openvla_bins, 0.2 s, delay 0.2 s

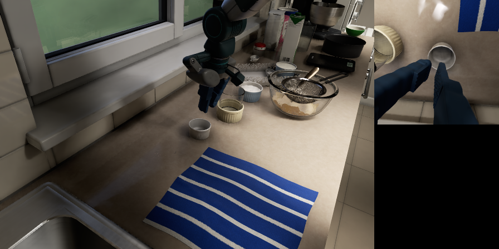R 51 -53 785, -14 71 69, -77 36 -52, 11. Camera 1407, 4 -83 -56

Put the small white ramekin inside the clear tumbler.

126 132 128 126 128 124 32
